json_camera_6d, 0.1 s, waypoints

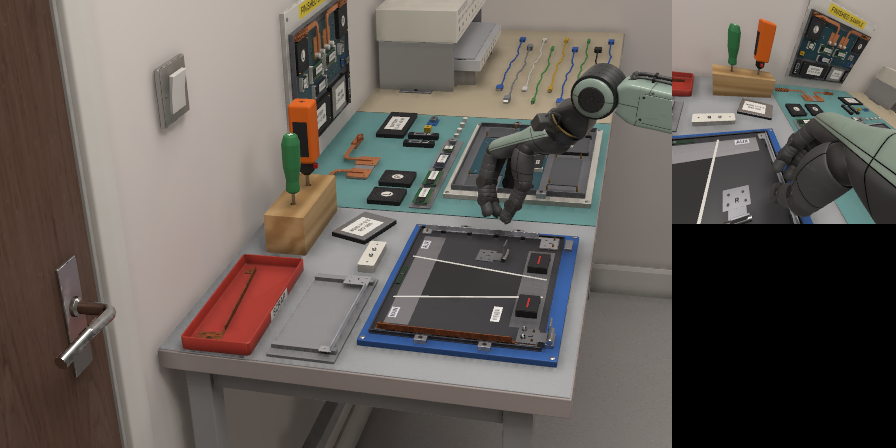R 270 -24 1687, -19 94 27, -55 -33 77, 13, tips 19 40 149, 31 72 150, 8 72 150, -13 49 79. Base. Camera 753, -5 -91 -42
{"arm": {"position": [0.270, -0.024, 1.687], "rotation": [-0.815, -0.003, -0.579, -0.546, -0.328, 0.771], "gripper": 0.013, "thumb": [0.019, 0.040, 0.149], "index": [0.031, 0.072, 0.150], "middle": [0.008, 0.072, 0.150], "ring": [-0.013, 0.049, 0.079]}, "base": [0.000, 0.000, 0.000]}

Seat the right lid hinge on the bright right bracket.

{"arm": {"position": [0.273, -0.022, 1.683], "rotation": [-0.718, -0.015, -0.696, -0.663, -0.289, 0.690], "gripper": 0.013, "thumb": [0.019, 0.040, 0.149], "index": [0.031, 0.071, 0.150], "middle": [0.008, 0.071, 0.150], "ring": [-0.013, 0.049, 0.079]}, "base": [0.000, 0.000, 0.000]}
